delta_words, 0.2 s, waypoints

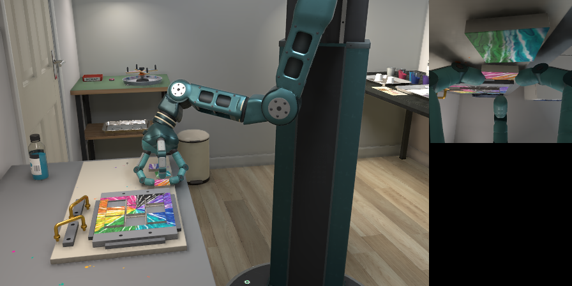R -130 414 930, 10 72 -69, 92 -33 -21, 38, tips 0 -30 137, 25 15 137, -20 11 135. Base. Camera 1150, 0 32 95, 100 1 0

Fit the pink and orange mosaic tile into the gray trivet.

R left 6 up 13 near 5 cw 3 tipright 2 close 16t500503498i494496498m501499500 B500500500
